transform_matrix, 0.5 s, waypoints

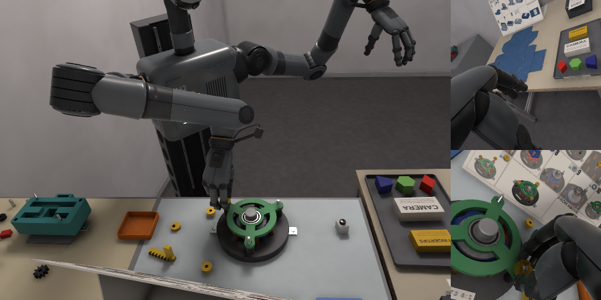R 401 -106 76, 0 1 -100, 62 -79 -1, 17, tips 16 32 122, 25 66 124, 6 65 124, -14 43 56. L 372 504 281, 0 0 -100, -100 0 0, 96, tips 17 13 122, 29 -106 123, 6 -107 125, -18 -107 121. Base. Camera 941 -356 663, -73 36 -58, 52 85 -12
right matrix: 0.788 0.615 -0.001 0.401 0.615 -0.788 0.011 -0.106 0.006 -0.009 -1.000 0.076; gripper: 0.017; thumb: 0.016 0.032 0.122; index: 0.025 0.066 0.124; middle: 0.006 0.065 0.124; ring: -0.014 0.043 0.056
left matrix: -0.001 -1.000 -0.001 0.372 -1.000 0.001 -0.001 0.504 0.001 0.001 -1.000 0.281; gripper: 0.096; thumb: 0.017 0.013 0.122; index: 0.029 -0.106 0.123; middle: 0.006 -0.107 0.125; ring: -0.018 -0.107 0.121
base: 0.000 0.000 0.000

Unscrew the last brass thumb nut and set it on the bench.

right matrix: -0.167 0.986 0.004 0.398 0.986 0.167 0.005 -0.106 0.004 0.004 -1.000 0.075; gripper: 0.002; thumb: 0.018 0.055 0.113; index: 0.024 0.051 0.119; middle: 0.006 0.053 0.119; ring: -0.013 0.042 0.057
left matrix: 0.000 -1.000 0.000 0.371 -1.000 0.000 0.000 0.504 0.000 0.000 -1.000 0.281
